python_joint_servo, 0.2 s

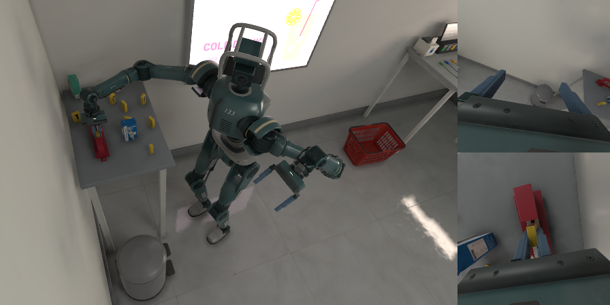R joints 75 49 -75 65 -87 82 -64, 571 -340 72, 7 25 -97, 97 -23 1, 14. L joints 99 127 -49 125 -65 75 4, 268 464 411, 84 -6 -54, -5 -100 3, 110. Torso joints 474. Base. Camera 826 734 1298, -48 -42 -77, -79 59 17
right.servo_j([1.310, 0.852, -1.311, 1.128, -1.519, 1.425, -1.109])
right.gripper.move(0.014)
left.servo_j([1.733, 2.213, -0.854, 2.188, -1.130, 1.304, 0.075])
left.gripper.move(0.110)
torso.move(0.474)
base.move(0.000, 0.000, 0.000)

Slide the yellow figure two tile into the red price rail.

right.servo_j([1.310, 0.837, -1.313, 1.138, -1.522, 1.421, -1.084])
right.gripper.move(0.000)
left.servo_j([1.733, 2.213, -0.854, 2.187, -1.130, 1.305, 0.075])
